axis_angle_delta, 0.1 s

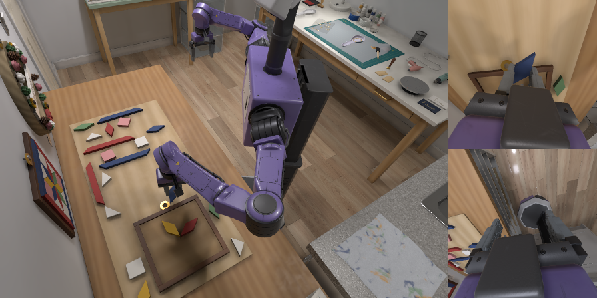R 330 -390 187, 0 0 -100, -88 -47 0, 94. L 380 334 79, 1 -1 -100, -97 -25 -1, 33. Base. Camera 247 828 934, -4 -64 -77, -100 -2 7

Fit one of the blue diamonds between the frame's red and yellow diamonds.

right position: 0.0 0.0 0.0; rotation: -0.97 0.23 -0.04 0.1
left position: -2.1 6.0 -0.8; rotation: 0.05 0.07 1.00 9.2; gripper: 0.0
base: 0.0 0.0 0.0
